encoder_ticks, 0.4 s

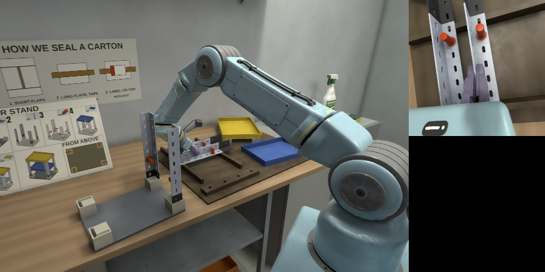R joints 13 61 5 76 -76 79 -67, 617 -238 51, -28 -65 -71, -92 39 0, 2. Torso joints 578. Base. Camera 90 480 480, 52 -77 -38, -83 -56 -1
2198,2747,2102,2918,1186,2952,1283,2,578,0,0,2048

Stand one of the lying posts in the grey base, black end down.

2203,2708,2107,2937,1180,2952,1272,0,578,0,0,2048
